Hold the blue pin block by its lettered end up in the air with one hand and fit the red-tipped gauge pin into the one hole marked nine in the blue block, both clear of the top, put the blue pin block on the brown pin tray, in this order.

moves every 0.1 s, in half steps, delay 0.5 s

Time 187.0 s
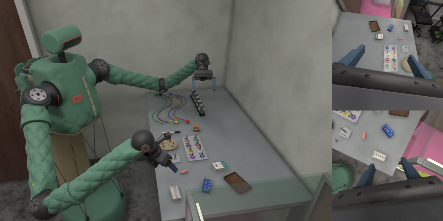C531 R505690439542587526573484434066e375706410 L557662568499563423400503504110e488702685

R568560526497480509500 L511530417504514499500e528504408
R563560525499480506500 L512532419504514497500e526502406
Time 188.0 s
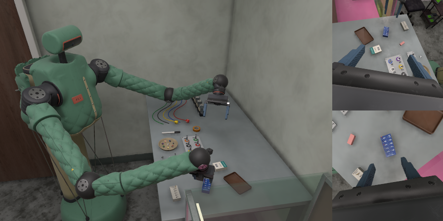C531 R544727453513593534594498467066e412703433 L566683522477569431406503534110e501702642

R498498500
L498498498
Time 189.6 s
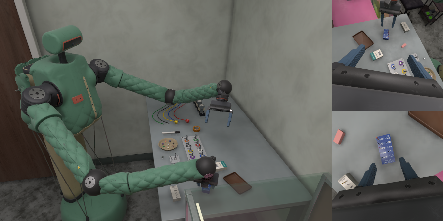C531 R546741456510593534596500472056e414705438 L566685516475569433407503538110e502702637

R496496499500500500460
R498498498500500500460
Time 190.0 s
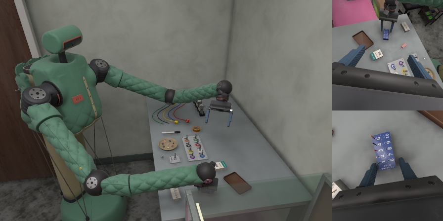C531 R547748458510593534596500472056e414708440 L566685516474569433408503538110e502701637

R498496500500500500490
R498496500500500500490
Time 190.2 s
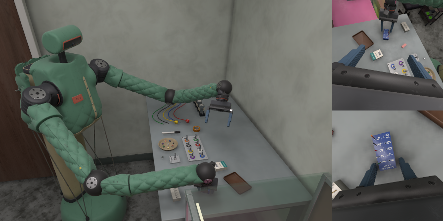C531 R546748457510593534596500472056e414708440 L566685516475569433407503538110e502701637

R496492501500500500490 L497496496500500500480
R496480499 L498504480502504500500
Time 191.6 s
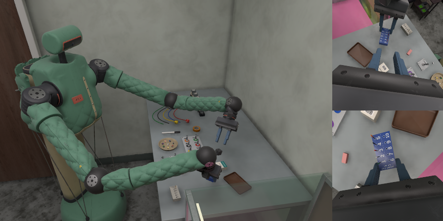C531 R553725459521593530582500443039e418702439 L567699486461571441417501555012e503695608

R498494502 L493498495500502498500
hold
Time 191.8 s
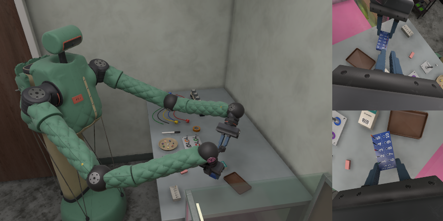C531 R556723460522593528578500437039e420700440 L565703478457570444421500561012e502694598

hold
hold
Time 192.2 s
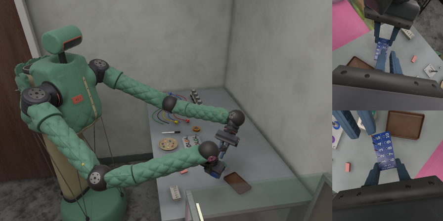C531 R556722460523593527577499437039e419700440 L562706473455571446423500564012e501693594

L497494505
hold
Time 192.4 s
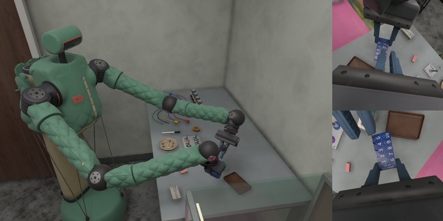C531 R556722460523593527577499436039e420700440 L562706473455571446423500564012e501693594

hold
hold
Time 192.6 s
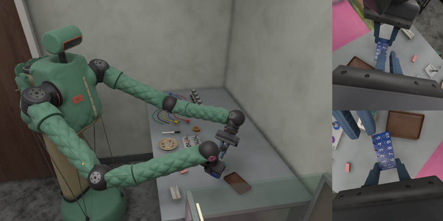C531 R556722460523593527577499437039e419700440 L562706473455571446423500564012e501693594

L490504490
L482514479
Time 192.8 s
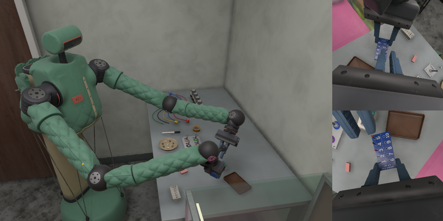C531 R556722460523593527577499437039e419700440 L562705473455571446423500564012e501693594

L477524476
L480526477
L487522486
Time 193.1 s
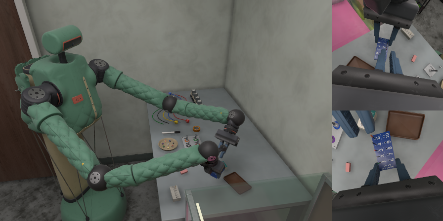C531 R556722460523593527577499437039e419700440 L562705473455571446423500564012e501693594

L493514495498498500500
L496506499
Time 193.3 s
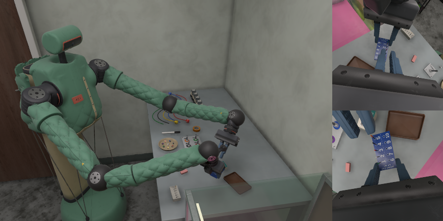C531 R556722460523593527577499437039e419700440 L561707471455571446423500564012e500694593

hold
hold
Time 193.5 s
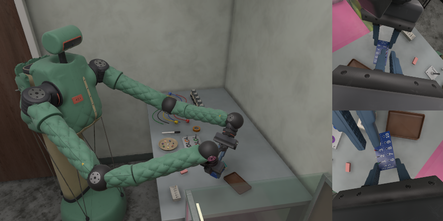C531 R556722460523593527577499437039e419700440 L559710469455571446423500564012e499696592

hold
hold
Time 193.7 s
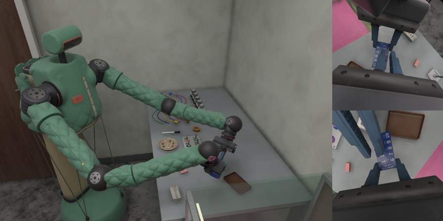C531 R556722460523593527577499437039e419700440 L558713467455571445423500563012e499697591

L498496502500500500488
hold
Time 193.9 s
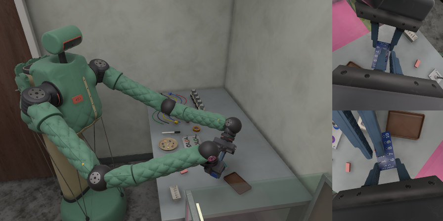C531 R556722460523593527577499437039e419700440 L558713467455570445422500563012e499697591

hold
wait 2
L498492502
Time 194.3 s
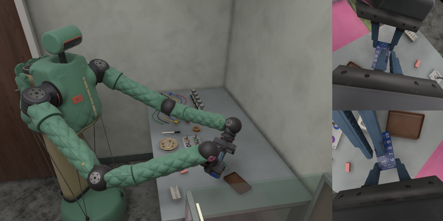C531 R556722460523593527577499437039e419700440 L558713467455570445422500563012e499697591

L498488502
L496486503
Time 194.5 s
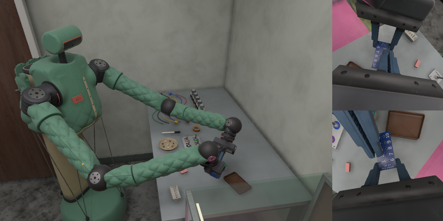C531 R556722460523593527577499437039e419700440 L558713467455570445422500563000e499697591

R498496500 L496486501
L498486500
L498488502
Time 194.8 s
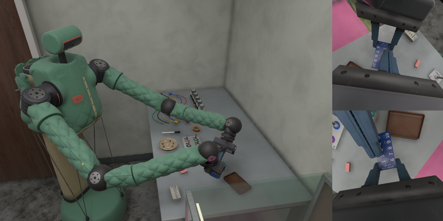C531 R556722460523593527577499437039e419700440 L558713467455570445422500563000e499697591

L498492502
hold
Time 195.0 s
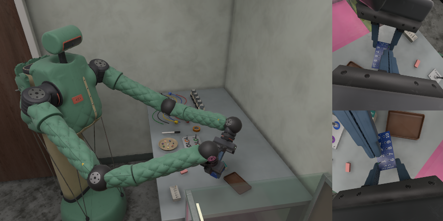C531 R556722460523593527577499437039e419700440 L558712467455570445422500563000e499697592

hold
hold
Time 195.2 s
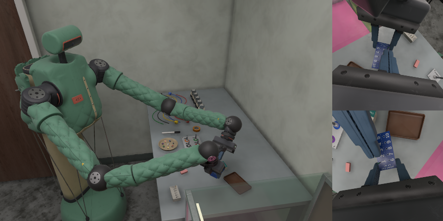C531 R556722460523593528577499437039e419700440 L558711467456571445422501563000e499696591

hold
L496490503
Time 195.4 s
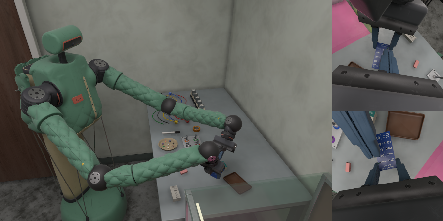C531 R556722460523593528577499437039e419700440 L558710467455571445422500563000e499696592

L498484502
L500484502
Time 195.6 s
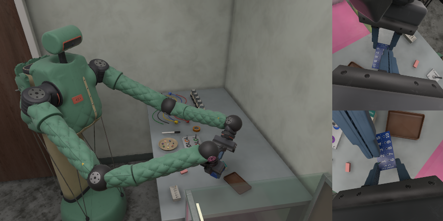C531 R556722460523593527577499437039e419700440 L558710467455570445422500563000e499696591

L504490501
L510494500
L516496499
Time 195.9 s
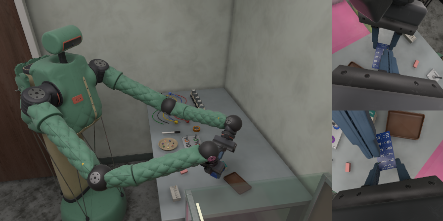C531 R556722460523593527577499437039e419700440 L558710467455570445422500563000e499696592

L518498499
L516500499
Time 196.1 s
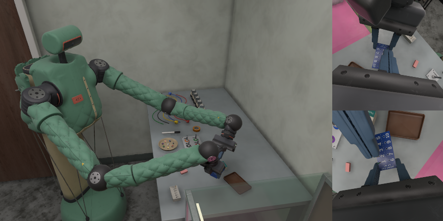C531 R556722460523593527577499437039e419700440 L558708467455570445422500563000e500695591

L510500498
L504500499
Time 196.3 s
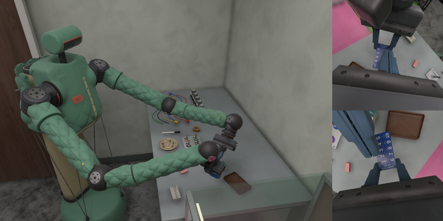C531 R556722460523593527577499437039e419700440 L559708467455570445422500563000e500694591

hold
hold
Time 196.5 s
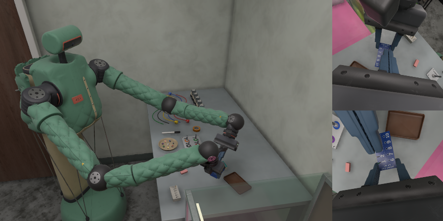C531 R556722460523593527577499437039e419700440 L561708467455570445422500563000e500692589

hold
hold
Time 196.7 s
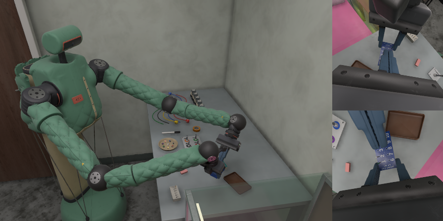C531 R556722460523593527577499437039e419700440 L563708467455570445423500563000e500690588

hold
L496498503
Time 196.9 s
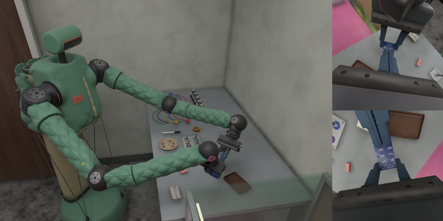C531 R556722460523593527577499437039e419700440 L564709466455570445423500563000e500690587

hold
L498500502
L498500502
L496500501
L496500501
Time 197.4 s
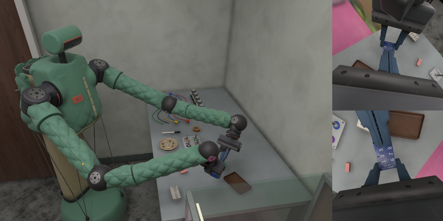C531 R556722460523593527577499437039e419700440 L564709466455570445422500563000e500690588

L498500502
L498498502
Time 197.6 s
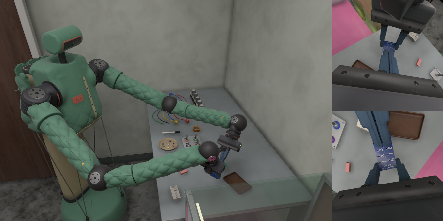C531 R556722460523593527577499437039e419700440 L564709466455570445422500563000e500690588

hold
hold
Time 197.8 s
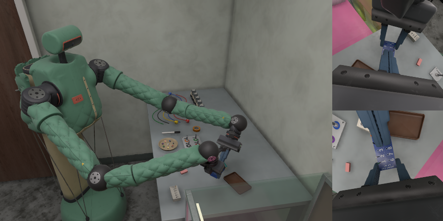C531 R556722460523593527577499437039e419700440 L564710466455570445422500563000e500691588

L496498503
L496502503
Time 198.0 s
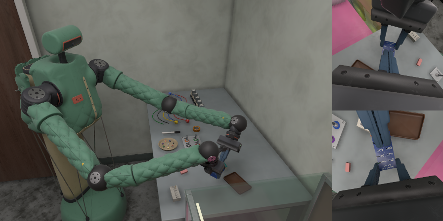C531 R556722460523593527577499437039e419700440 L564710466455570445422500563000e500691588

L498506502
L498506502
L496506503
L496506503
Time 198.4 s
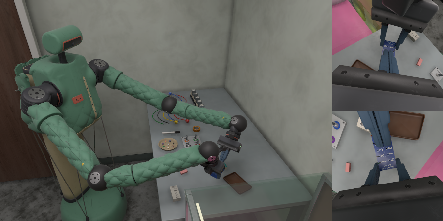C531 R556722460523593527577499437039e419700440 L564710466455570445422500563000e500691588

L498504502
hold
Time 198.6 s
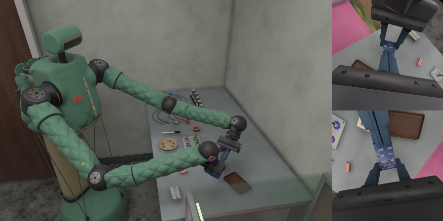C531 R556722460523593527577499437039e419700440 L564711466455570445422500563000e500691588

hold
hold
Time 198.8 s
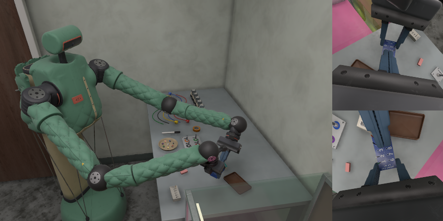C531 R556722460523593528577499437039e419700440 L564712466455570445422500563000e500692588

L496496503502500500510
hold
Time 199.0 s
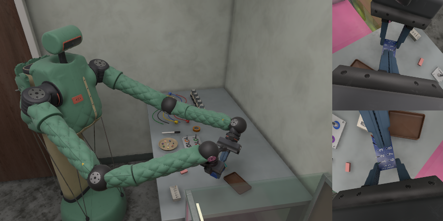C531 R556722460523593527577499437039e419700440 L564713467455570445422500563000e500692588

hold
hold
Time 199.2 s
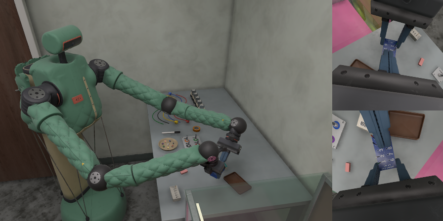C531 R556722460523593527577499437039e419700440 L564713466455570445422500563000e500692588

L498488500
L498474500
L492456512e499484484
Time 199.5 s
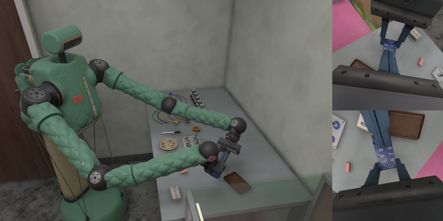C531 R556722460523593527577499437039e419700440 L564713467455571445422500563010e500692588

L485444529
R501494504500504500500 L480446546
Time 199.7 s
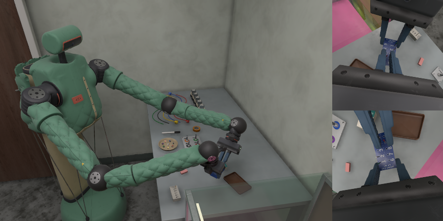C531 R556722460523593527577499437039e419700440 L564713467455571445422500563010e500692588

R505494507500510500500 L476456561
R512496510500518500500 L472468570498500500500
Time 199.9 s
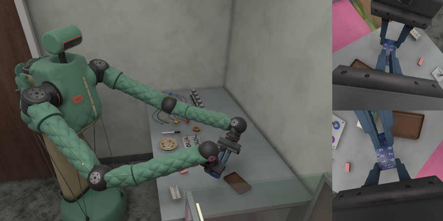C531 R556722460523593527577499437039e419700440 L564711466455571445423500563010e500691587

R519498513500530500500 L470474572
R523496514500536500500 L470478572
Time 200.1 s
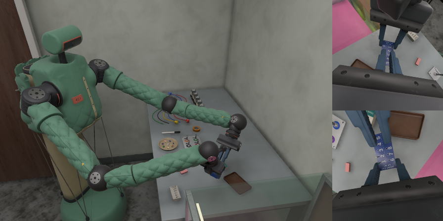C531 R556722460523593527577499436039e419700440 L562704471456571445422500563010e501692591

R525496514500538498500 L470478572
R523498512500538498500 L470478570
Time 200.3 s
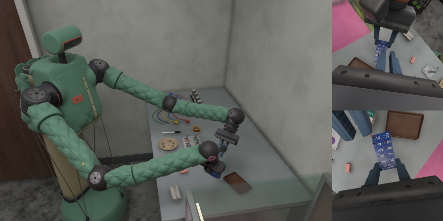C531 R557722460525593526574500432039e420700441 L559700478456571445422500563010e502694598

R523498512500538500500e527500538 L468480571e494522546
R523498512500538500500e530500541 L468480571e492520544
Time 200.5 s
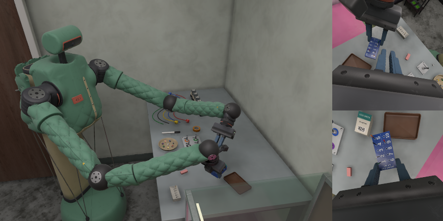C531 R559722461527593524567500426039e421700442 L557698484456571445422501563010e502698606

R523498512500538498500 L468482573e492516548
R522498510500538498500 L473480564
